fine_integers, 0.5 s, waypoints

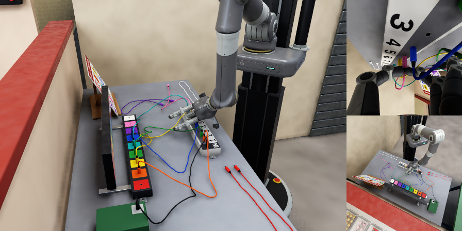R 308 -200 871, -31 -68 -67, 91 -42 1, 0, tips 0 -12 157, 30 110 169, 0 11 159, -30 110 169. Base. Camera 1370 367 1535, -74 -47 -48, -53 85 -1
30759,-19950,87082,21281,13519,-9474,0,0,-1227,15695,3034,10983,16864,0,1075,15915,-3034,10956,16851,0,0,0

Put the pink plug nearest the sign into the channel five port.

30882,-19787,85627,21301,13583,-9429,0,0,516,14580,3034,10366,17222,0,-1792,13858,-3034,9839,17540,36,-10,1
